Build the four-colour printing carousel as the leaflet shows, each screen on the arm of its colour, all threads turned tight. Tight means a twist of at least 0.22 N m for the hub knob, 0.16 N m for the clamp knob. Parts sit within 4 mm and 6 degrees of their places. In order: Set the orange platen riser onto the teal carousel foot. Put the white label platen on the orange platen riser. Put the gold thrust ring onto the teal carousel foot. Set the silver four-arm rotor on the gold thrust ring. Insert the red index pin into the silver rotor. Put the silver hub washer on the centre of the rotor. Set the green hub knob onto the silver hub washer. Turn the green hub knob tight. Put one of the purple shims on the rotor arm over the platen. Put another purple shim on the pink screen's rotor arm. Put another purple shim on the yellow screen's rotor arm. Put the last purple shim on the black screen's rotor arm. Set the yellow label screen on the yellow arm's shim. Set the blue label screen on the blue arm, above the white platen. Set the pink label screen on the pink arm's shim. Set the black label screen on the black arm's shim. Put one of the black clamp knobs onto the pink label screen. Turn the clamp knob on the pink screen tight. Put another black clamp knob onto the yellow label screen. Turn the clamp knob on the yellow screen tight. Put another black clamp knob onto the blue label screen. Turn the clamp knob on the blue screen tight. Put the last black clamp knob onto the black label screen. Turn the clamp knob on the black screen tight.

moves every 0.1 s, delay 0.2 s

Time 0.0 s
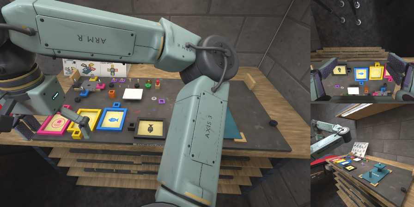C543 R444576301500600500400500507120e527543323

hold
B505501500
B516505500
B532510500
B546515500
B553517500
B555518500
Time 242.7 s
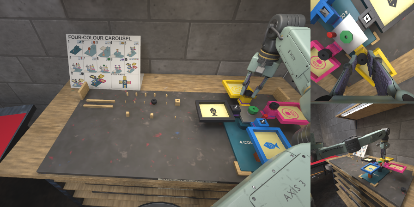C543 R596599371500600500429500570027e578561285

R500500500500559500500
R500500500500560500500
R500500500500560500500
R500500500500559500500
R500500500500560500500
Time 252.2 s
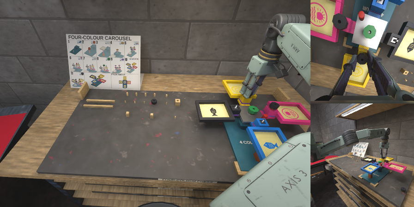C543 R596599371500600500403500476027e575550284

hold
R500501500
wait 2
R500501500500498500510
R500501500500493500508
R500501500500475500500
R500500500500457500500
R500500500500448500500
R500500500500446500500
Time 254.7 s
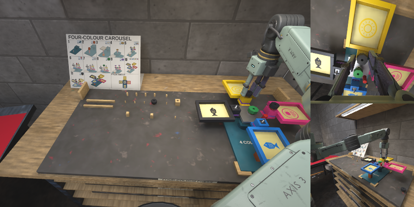C543 R596600371500600500597500526035e578558285

R500500500500445500500
R500500500500444500500
R500500500500445500500
R500500500499445500500
R500500500499444500500
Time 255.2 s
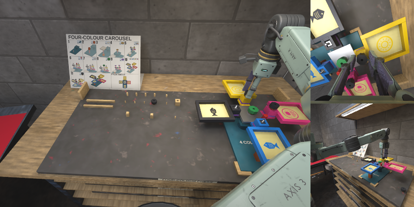C543 R596599371500600500533499594035e578559285

R499500500500444500500
R500500500500446500500
R500500500500446500500
R500500500500448500465
R500501500500465500500
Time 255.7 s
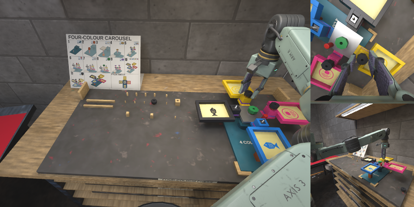C543 R596599371500600500440500580035e578560285

R500501500500488500500
R500501500500519500500
R500501500500544500500
R500501500500557500500
R500500500500560500500
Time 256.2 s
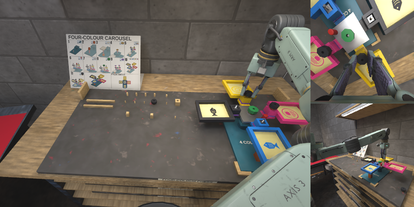C543 R596600371500600500424500565027e579561285

R500500500500560500500
R500500500500559500500
R500500500500560500500
R500500500500559500500
R500500500500559500500e500501500
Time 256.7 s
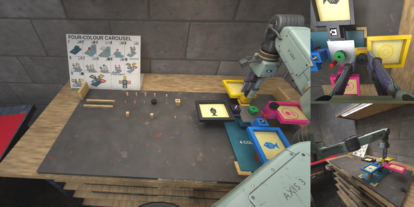C543 R596600371500600500519500598027e578559285

R500500500500559500500
R500500500500560500500
R500500500500559500500
R500500500500559500500
R500500500500559500500
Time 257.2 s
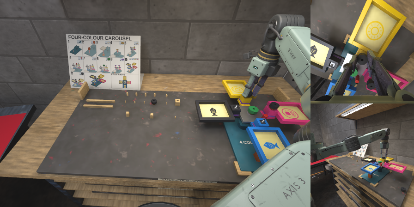C543 R596600371500600500594500533027e578559285

R500500500500560500500
R500500500500560499500
R500500500500559499500
R500500500500559500500
R500500500500560500500
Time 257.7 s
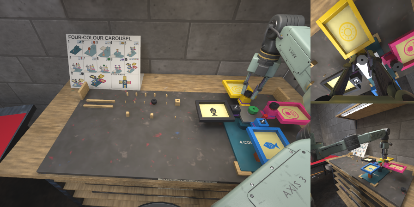C543 R596600371500600500576500435027e578557285

R500500500500560500500
R500500500500559499500
R500500500500559500500
R500500500500558500500
R500500500500560500500
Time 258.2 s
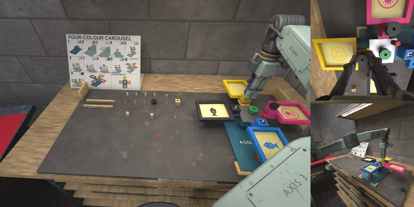C543 R596600371500600500482500402027e577554284

R500500500500560500500
R500500500500556500500
R500500500500536500500
hold
hold
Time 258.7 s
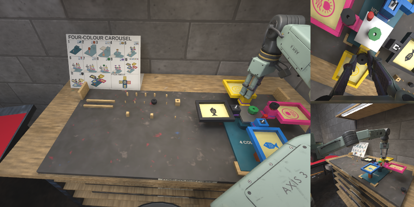C543 R596600371500600500407500463027e576551284

hold
R500500500499498500510
R500500500499493500508
R500500500500476500500
R500500500501458500500
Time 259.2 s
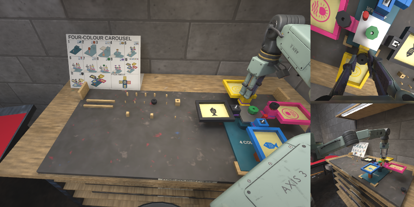C543 R596600371500600500406500466032e576551284

R500500500500447500500
R500500500500445500500
R500500500500444500500
R500500500500444500500
R500500500500445500500
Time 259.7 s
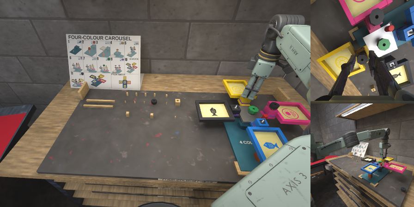C543 R596600371500600500458500409035e576553284

R500500501500446500500
R500500500500444500500
R500500500500444500500
R500500500500445500500
R500500500500445500500
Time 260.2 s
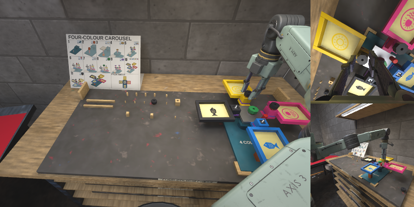C543 R596600371500600500551500414035e577555285

R500500500500444500500
R500500500500444500500
R499501500500444500500
R499500500500444500500
R500500500500445500500
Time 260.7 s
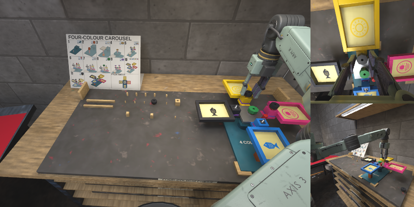C543 R596600371500600500600500495035e578557285

R500500500500445500500
R500500500500446500500
R500500500500445500500
R500500500500445500500
R500500500500444500500
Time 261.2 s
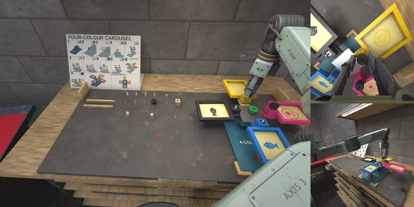C543 R596600371500600500561500580035e578559285

R500500500500445500500
R500500500500444500500
R500500500500445500500
R500500500500445500500
R500500500500445500500
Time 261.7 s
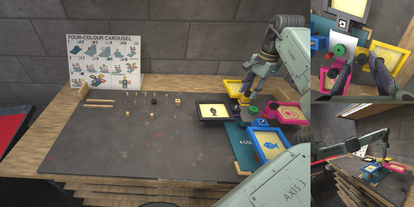C543 R596600371500600500468500595035e579560285

R500500500500449500465
R500501500500465500500
R500501500500488500500
R500501500500518500500
R500501500500542500500
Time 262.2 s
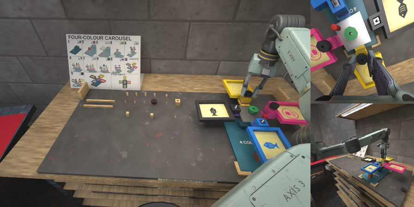C543 R596600371500600500410500544028e579561285

R500500500500555500500
R500500500500558500500
R500500500500558500500
R500500500500558500500
R500500500500558500500
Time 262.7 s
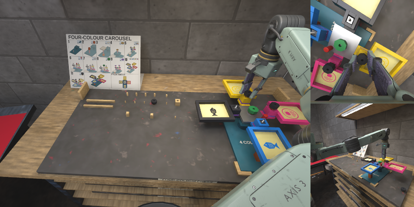C543 R596600371500600500467500594027e579561285

R500500500500557500500
R500500500500558500500e500501502
R500500500500557500500
R500500500500557500500
R500500500500558500500
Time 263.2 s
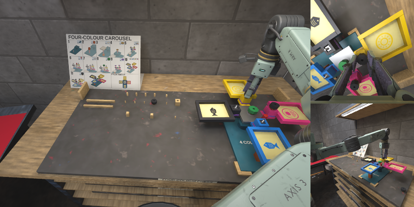C543 R596600371500600500563499578027e578559285

R500500500500558501500
R500500500500558500500
R500500500500557500500
R500500500500558500500
R500500500500557500500
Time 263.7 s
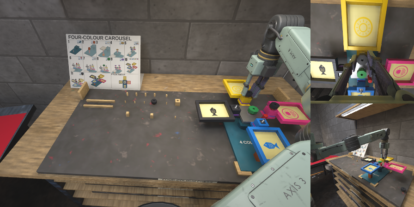C543 R596600371501600500599499487027e578558285

R500500500500554500500
R499500500500536500500
R498500500500515501500
hold
R497500501501502501500
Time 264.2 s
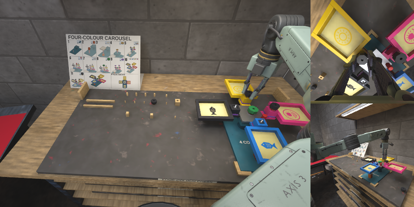C543 R597600371501600499560499420027e577556285

hold
hold
R497501501500502501510
R497501501500501501508
hold
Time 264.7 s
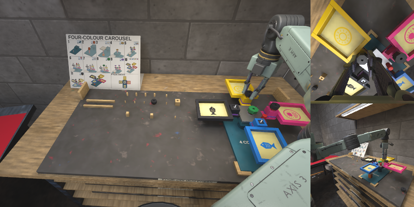C543 R597600371501600500559499420027e577556285

R499500500501501501500
R500498500
R500491500
R497482501
R483477503500497500500
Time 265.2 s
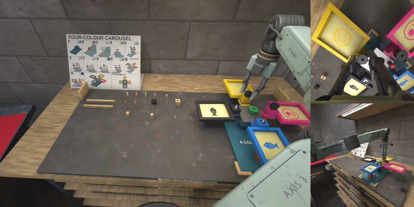C543 R596599371500600500558500419035e577556284

R467478507500495500500
R454487510500493500500
R448495511500493500503
R445503512499492500500
R444507512499492500500
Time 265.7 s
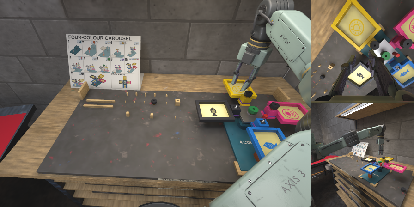C543 R582590374500600500564500423035e575551286

R446510512500493500500
R445510512500493501500
R446510512500492501500
R445511512500492501500
R445514511500492500500
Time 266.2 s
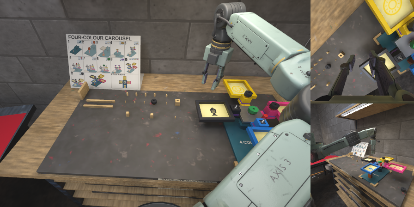C543 R554594380500600500574500433038e571551293

R446517511500493500503
R448521511500492500500
R450523511500493501500
R450525511500492501500
R450526511501493501500
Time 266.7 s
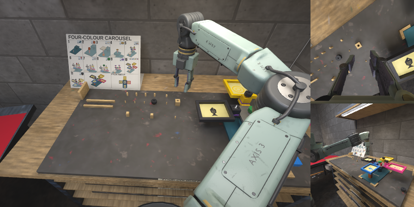C543 R526603386501600499583499444041e563553304

R451528511501492500500
R454530510500493500500
R465532507500494500500
R478529505501496501500
R490518502
